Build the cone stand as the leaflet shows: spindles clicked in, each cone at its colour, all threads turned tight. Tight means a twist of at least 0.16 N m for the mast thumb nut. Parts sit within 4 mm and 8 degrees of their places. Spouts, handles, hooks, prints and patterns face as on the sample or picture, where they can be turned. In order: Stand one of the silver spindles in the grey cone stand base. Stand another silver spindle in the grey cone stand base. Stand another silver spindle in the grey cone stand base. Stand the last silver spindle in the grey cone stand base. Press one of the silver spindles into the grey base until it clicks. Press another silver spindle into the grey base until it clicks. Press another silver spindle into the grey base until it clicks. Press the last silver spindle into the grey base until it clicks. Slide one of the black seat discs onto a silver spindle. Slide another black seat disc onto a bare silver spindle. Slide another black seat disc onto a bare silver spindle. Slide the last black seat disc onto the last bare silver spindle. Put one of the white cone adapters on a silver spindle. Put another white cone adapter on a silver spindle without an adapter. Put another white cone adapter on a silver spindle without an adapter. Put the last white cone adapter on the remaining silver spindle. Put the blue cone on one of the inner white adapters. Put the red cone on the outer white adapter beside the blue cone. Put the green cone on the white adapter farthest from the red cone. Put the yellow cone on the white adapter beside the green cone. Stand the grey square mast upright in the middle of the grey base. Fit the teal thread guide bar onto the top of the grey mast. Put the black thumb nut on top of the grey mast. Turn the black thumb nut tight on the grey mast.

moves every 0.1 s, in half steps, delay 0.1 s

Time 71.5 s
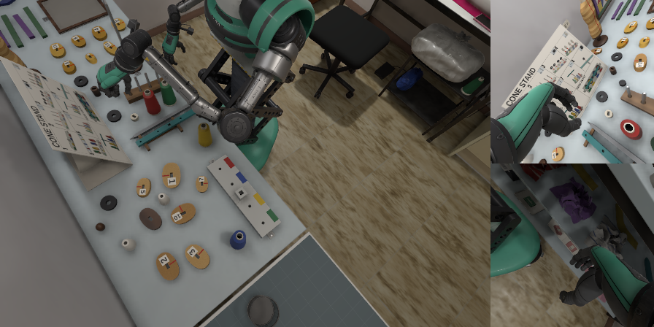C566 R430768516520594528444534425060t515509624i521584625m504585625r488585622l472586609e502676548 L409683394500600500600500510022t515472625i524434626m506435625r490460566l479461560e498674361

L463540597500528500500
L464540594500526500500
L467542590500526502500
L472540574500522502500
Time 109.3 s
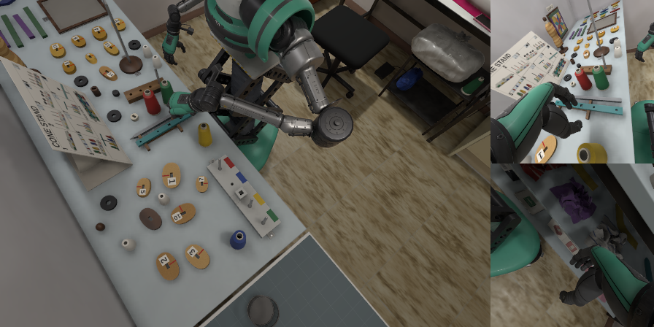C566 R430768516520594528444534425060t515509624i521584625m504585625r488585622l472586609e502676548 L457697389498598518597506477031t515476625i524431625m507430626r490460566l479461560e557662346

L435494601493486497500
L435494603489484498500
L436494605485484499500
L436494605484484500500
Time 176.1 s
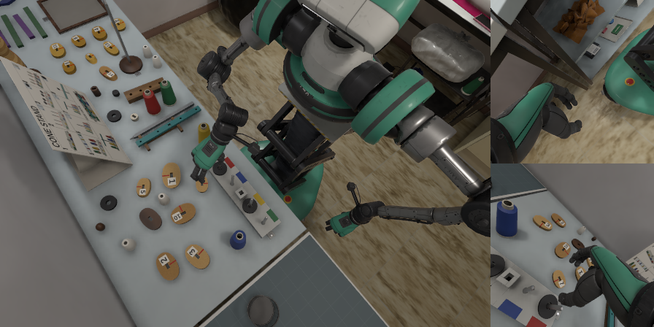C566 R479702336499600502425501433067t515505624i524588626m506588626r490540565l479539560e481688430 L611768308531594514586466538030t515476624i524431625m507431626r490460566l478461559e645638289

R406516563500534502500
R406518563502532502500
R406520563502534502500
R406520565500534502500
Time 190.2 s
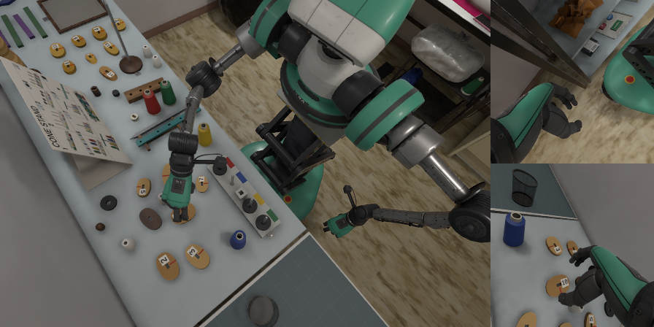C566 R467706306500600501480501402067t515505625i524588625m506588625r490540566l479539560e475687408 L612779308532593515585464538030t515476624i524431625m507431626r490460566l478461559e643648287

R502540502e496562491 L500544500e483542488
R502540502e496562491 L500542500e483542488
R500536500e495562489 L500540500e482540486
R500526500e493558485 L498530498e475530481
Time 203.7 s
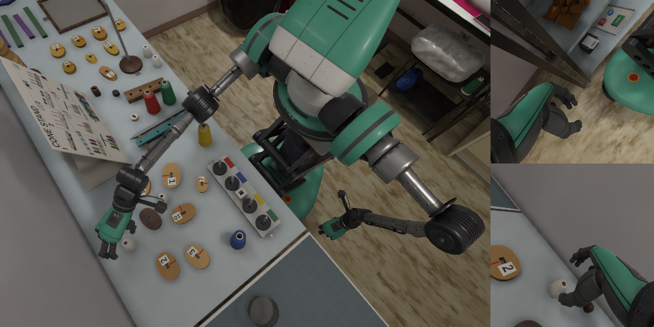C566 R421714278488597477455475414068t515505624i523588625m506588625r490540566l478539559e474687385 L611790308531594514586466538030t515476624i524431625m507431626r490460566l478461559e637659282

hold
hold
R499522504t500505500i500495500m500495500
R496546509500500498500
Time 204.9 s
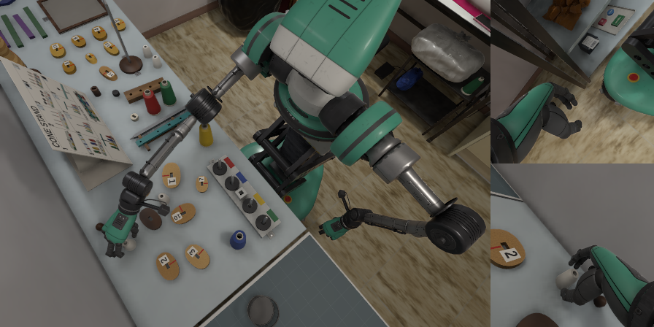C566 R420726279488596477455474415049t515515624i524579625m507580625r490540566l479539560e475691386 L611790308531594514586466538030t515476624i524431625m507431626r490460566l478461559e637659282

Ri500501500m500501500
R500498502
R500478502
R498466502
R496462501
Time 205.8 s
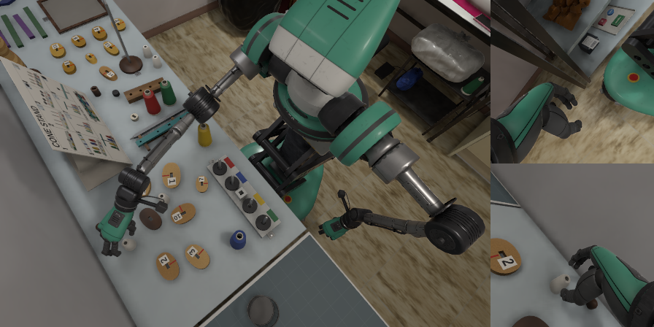C566 R420718279489597477455474415051t515514624i524580625m506580625r490540566l479539560e474689386 L611790308531594514586466538030t515476624i524431625m507431626r490460566l478461559e637659282

hold
hold
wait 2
R500516500500500498500
R498532500502500498500
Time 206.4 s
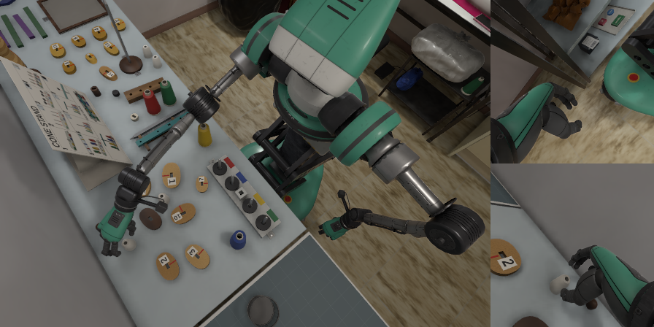C566 R420718279489597477455474415051t515514624i524580625m506580625r490540566l479539560e474689386 L611790308531594514586466538030t515476624i524431625m507431626r490460566l478461559e637659282

R498536502
R500528502
R502522500
R500518500
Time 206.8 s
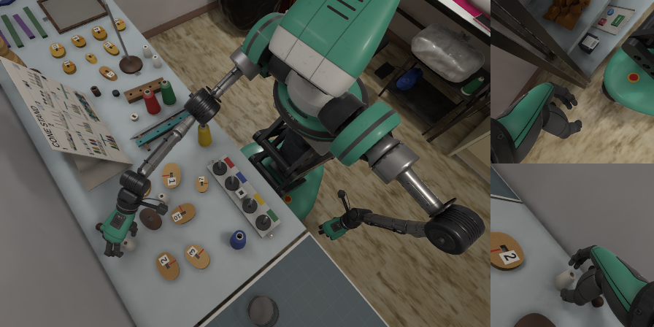C566 R420725280490597478455475414051t515514624i524580625m506580625r490540566l479539560e475691385 L611790308531594514586466538030t515476624i524431625m507431626r490460566l478461559e637659282

R500512500
hold
hold
hold
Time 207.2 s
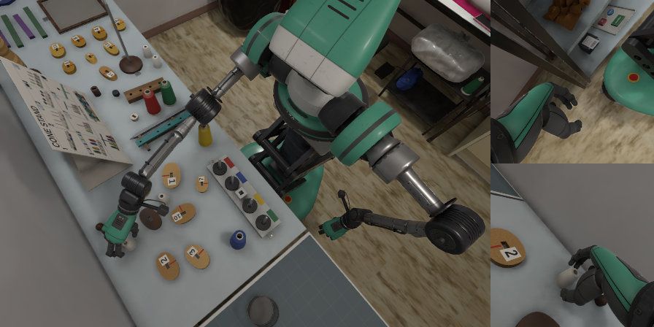C566 R420727279490597478455475414051t515514624i524580625m506580625r490540566l479539560e475691385 L611790308531594514586466538030t515476624i524431625m507431626r490460566l478461559e637659282

Rt500505500i500495500m500495500
hold
Rt500505500i500495500
Rt500504500i500495500m500495500
Rt500504500i500495500
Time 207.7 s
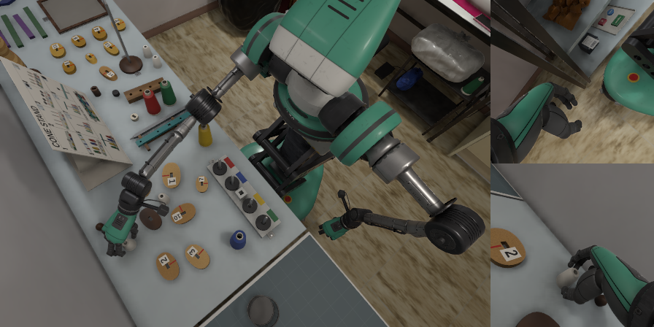C566 R420726279489597478455475414040t515519624i524574625m506575625r490540566l479539560e475691385 L611790308531594514586466538030t515476624i524431625m507431626r490460566l478461559e637659282

Rt500504500i500495500m500495500
Rt500504500i500495500m500495500
Rt500504500i500495500
Rt500504500i500495500m500495500
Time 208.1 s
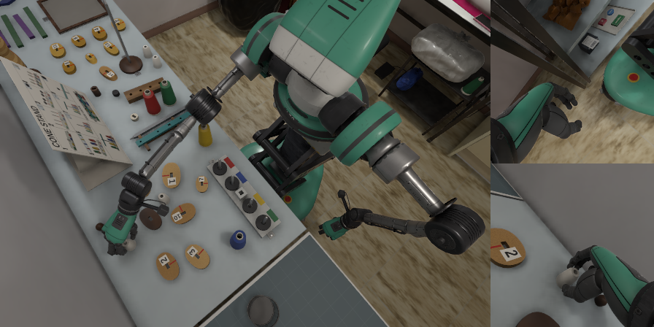C566 R420726279489597478455475414030t515523625i524568626m506569625r490540566l479539560e475691385 L611790308531594514586466538030t515476624i524431625m507431626r490460566l478461559e637659282

Rt500500499i500499500m500496500
Rt500499500m500495500
Rt500504499i500497499m500500499
Rt501511498i500495499m500499499r500500498l500500498
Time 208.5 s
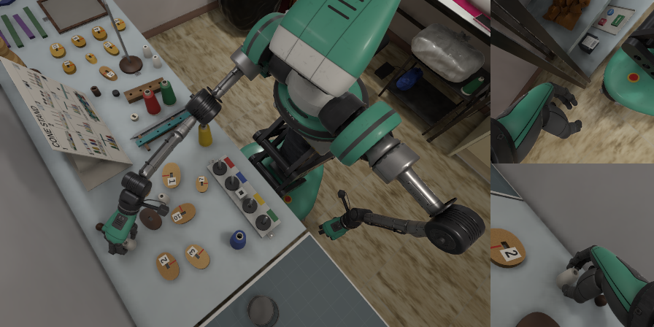C566 R420726279489597477455475414029t515522624i524567625m506565625r490540566l479539560e475691385 L611790308531594514586466538030t515476624i524431625m507431626r490460566l478461559e637659282

Rr500500497
R500490502502498498500t501510498i499495499m500497499l501500497e493492504
R503466503503496497500i499494499m500496499r500500497l501501497e489484505
R516444515506490499500r500500497e483488516
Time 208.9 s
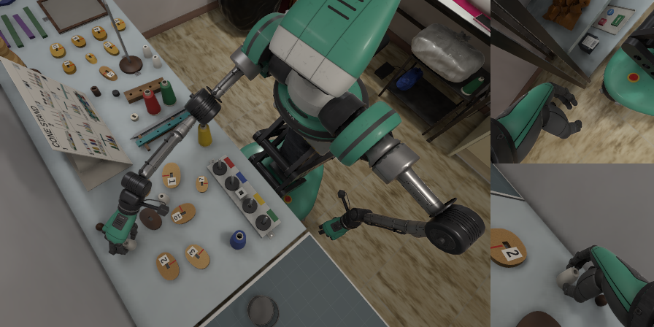C566 R420724280491597478455477414027t515525624i524567626m506566625r490540563l479539557e474690386 L611790308531594514586466538030t515476624i524431625m507431626r490460566l478461559e637659282

R541444534512484497500t501510498r500500497l500500498e481508533
R561462550512482497500t501511498i499494498r500500497l500500498e483528549
R568480556508480498500t501512498i499493498m500496499l500500498
R565490549503482497500t501513497m500495498r500501497l500501498
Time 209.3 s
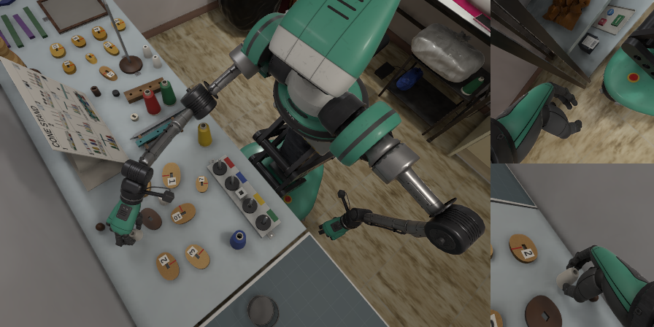C566 R431715288493598483466482408026t515525624i524566625m506566625r491540560l479540554e471694394 L611790308531594514586466538030t515476624i524431625m507431626r490460566l478461559e637659282

R552498537503486497500l500501498
R536500523503490497500l500501498
R517502511r499501498
hold
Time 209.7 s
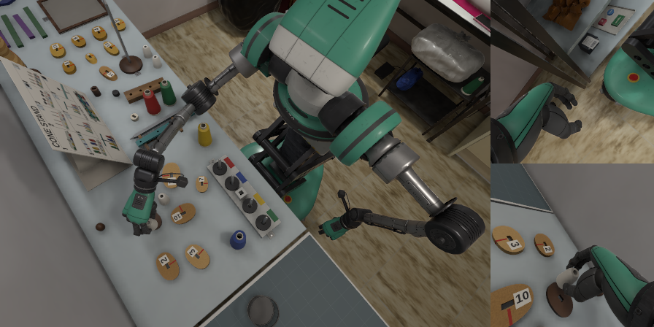C566 R439715294495599485472484405026t515525624i524566625m506566625r490541557l478541552e470698400 L611790308531594514586466538030t515476624i524431625m507431626r490460566l478461559e637659282

hold
hold
R500498500i498493498r500502499l500501499 L500498500
R500490500 L500492500
R500476500e508480498 L500482498e503482503
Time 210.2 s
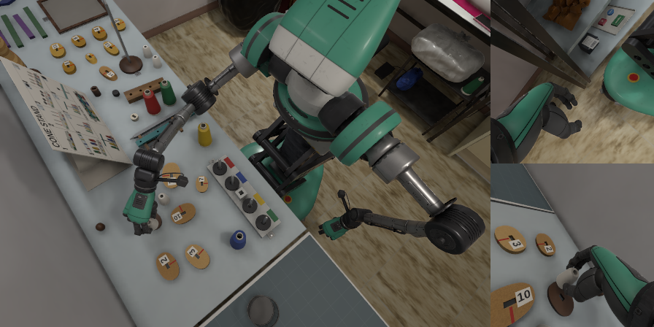C566 R438715294496599485472484405026t515525624i524566625m506566625r490542556l478542551e470698400 L611790308531594514586466538030t515476624i524431625m507431626r490460566l478461559e636658282

R502460502e516462498 L498468498498500500500e512470509
R502448502498500502500e520446497 L500456498e517456512
R505446503e520444497 L502448502e513450511
R500446502e518442496 L502446500e510446510
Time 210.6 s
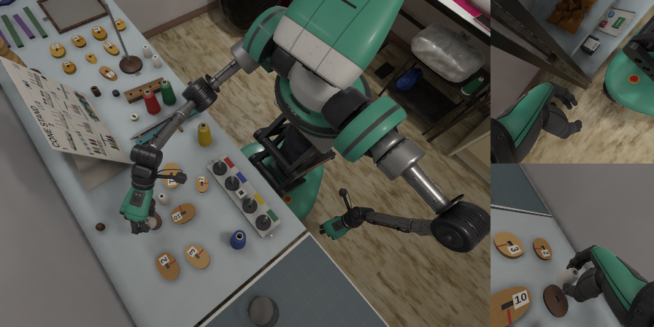C566 R439706294495599484472484405026t515525624i523566625m506565625r490543556l478542550e473689399 L611783307531594513586467538030t515476624i524431625m507431626r490460566l478461559e639650284

R498452500e516442496 L500450500500500502500e513450511
R500458498e516444498 L500456500e515456511
R500458500e516446498 L500456502e515458511
R500456500e516446498 L500456500e515456511
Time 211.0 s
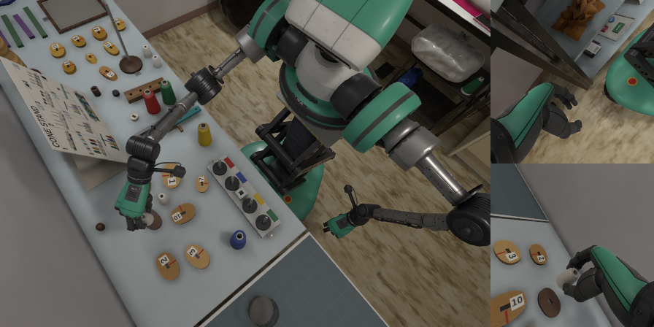C566 R439696294495599484472483405026t515525624i523566625m506565625r490543556l478542550e477677399 L610773307530594513586467538030t515476624i524431625m507431626r490460566l478461559e641640286

R500460500e516448498 L500458502e515460511
R500458500e514448499 L500458502e515460511
R500460500e514448499 L500460502e513462511
R500460500e514448499 L500458500e512460509
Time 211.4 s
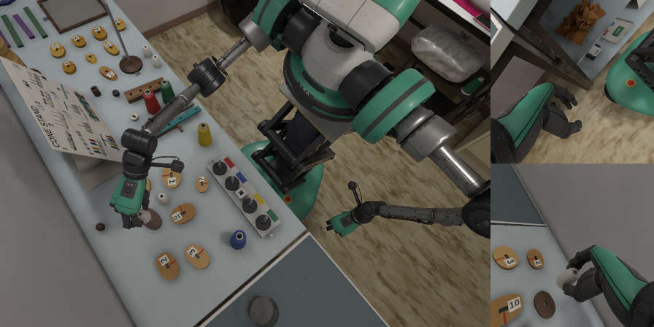C566 R438688294495599484472484405026t515525624i523566625m506565625r490543556l478542550e479666398 L611764307530594513586467538030t515476624i524431625m507431626r490460566l478461559e644632288

R500462500e514448497 L502458500e512460509
R500460500e514448497 L502456500500500498500e510458508
R500460500e514448497 L502456500e510458508
R500460500e514448497 L500456502e512460509
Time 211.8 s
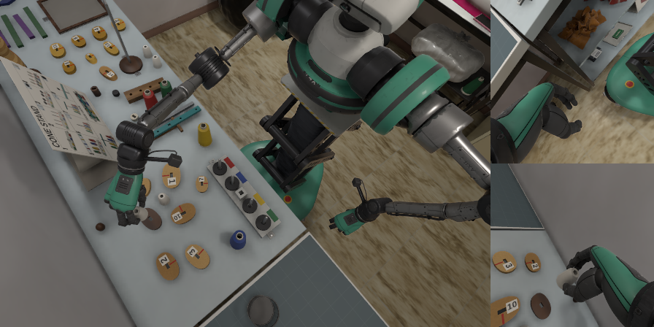C566 R438680294495599484472484405026t515525624i523566625m506565625r490543556l478542550e482655397 L611755307531594513586467538030t515476624i524431625m507431626r490460566l478461559e646624289

R500460500e513448495 L500458502e512460509
R500464500e513450495 L500462502502500500500e510464508
R500474500e513454495 L502470502e510472510
R500488500e511472495 L502484500
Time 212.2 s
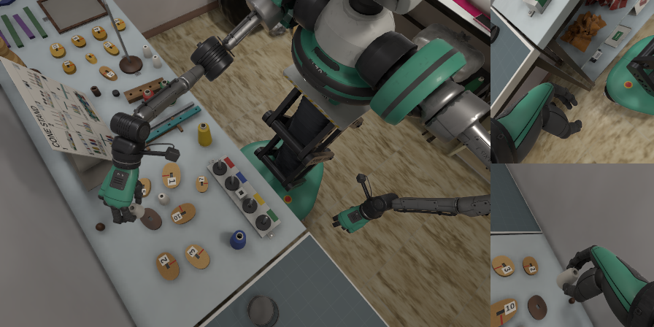C566 R438672294495599485472484405026t515525624i523566625m506565625r490543556l478542550e485645396 L611747308531594514586466538030t515476624i524431625m507431626r490460566l478461559e648616291

Re507492494
L500500500
L498498500
R498496500500500498500
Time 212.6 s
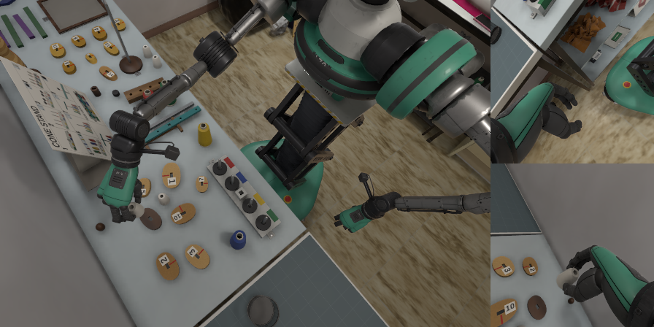C566 R439672294495599485472484405026t515525624i523566625m506565625r490543556l478542550e486644396 L611746308531594514586466538030t515476624i524431625m507431626r490460566l478461559e649616292

hold
R506496501
R527502502
R550510503500498500500
